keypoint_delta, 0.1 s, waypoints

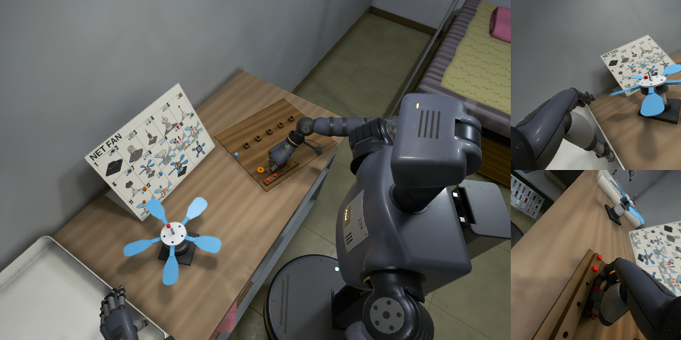R 142 1069 752, -11 99 9, -76 -3 -65, 1, tips 18 34 106, 19 57 108, 7 44 66, -10 40 58, -21 39 53. L -292 937 182, -10 82 56, 60 50 -62, 96, tips 15 12 123, 21 -106 124, 4 -106 125, -13 -107 122, -28 -104 102. Base. Camera 1088, 4 82 57, 100 -5 0

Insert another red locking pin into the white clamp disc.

R500488500496499497503500503t501503499i501495498m500500498r500501498l500501499 L500499501500500498498502498 B500500500
